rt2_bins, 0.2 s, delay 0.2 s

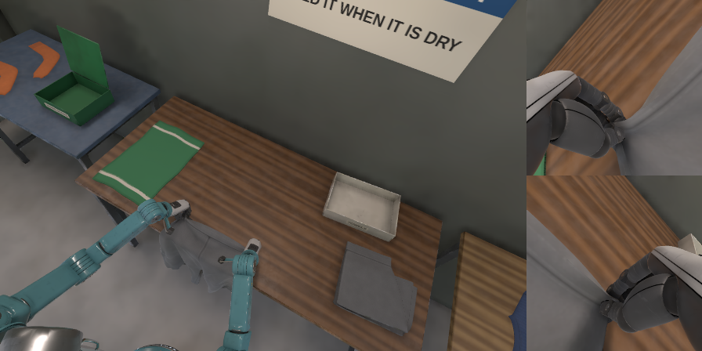R 651 -162 47, 2 0 -100, 100 8 2, 0, tips 18 48 121, 21 56 126, 6 52 124. L 650 165 46, 2 0 -100, -99 14 -2, 0, tips 14 -49 121, 23 -58 125, 4 -56 124. Base. Camera 274 -298 1166, 54 20 -81, 47 -88 10

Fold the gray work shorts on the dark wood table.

0 138 129 127 128 131 127 255 128 128 128 128 128 128 128 128 128 138 128 127 129 129 131 255 128 128 128 128 128 128 128 128 128 128 128 128
